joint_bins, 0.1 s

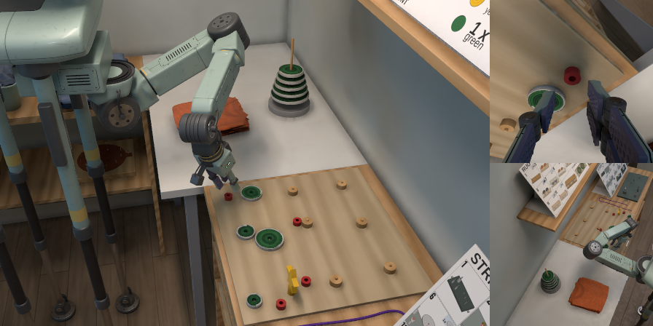R joints -23 114 85 136 79 99 22, 514 -171 864, 28 30 -91, -73 69 0, 36. Torso joints 597. Base. Camera 450 -1233 1728, 8 80 -60, 99 -10 0

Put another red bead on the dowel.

129 127 132 129 131 126 127 77 128 128 128 128
